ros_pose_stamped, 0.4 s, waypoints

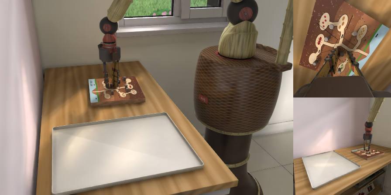R 515 -322 48, 0 0 -100, 98 18 0, 31. Base. Camera 1025 872 594, -46 -77 -44, -86 51 1
pose: {position: {x: 0.5148, y: -0.3224, z: 0.0480}, orientation: {x: 0.642, y: 0.767, z: 0.000, w: 0.002}}
gripper: {position: 0.0312}
base: {forward: 0.0000, left: 0.0000, turn_left: 0.000}

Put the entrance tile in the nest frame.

pose: {position: {x: 0.5148, y: -0.3224, z: 0.0880}, orientation: {x: 0.645, y: 0.764, z: 0.001, w: 0.004}}
gripper: {position: 0.0712}
base: {forward: 0.0003, left: 0.0004, turn_left: 0.000}
